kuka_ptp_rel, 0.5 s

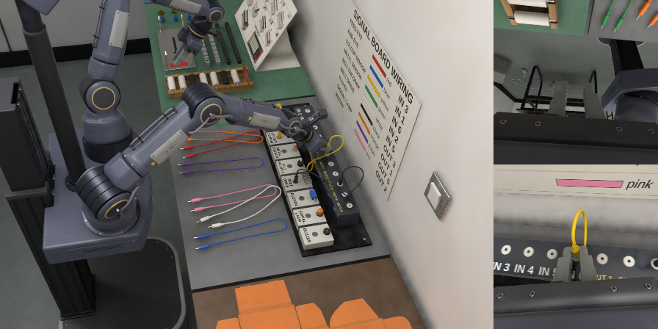R joints -29 70 -25 60 -8 14 17, 750 5 107, 69 13 -71, 18 -98 0, 10. L joints 13 22 -10 92 -25 94 -12, 320 403 217, -56 0 -83, 1 -100 0, 22. Torso joints 522. Base. Camera 213 -1123 1328, 16 66 -73, 98 -21 3

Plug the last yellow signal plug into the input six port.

R: PTP_REL {A1 0.34, A2 0.78, A3 0.00, A4 -0.14, A5 0.04, A6 -0.70, A7 0.06}
R: GRIP(0.4)
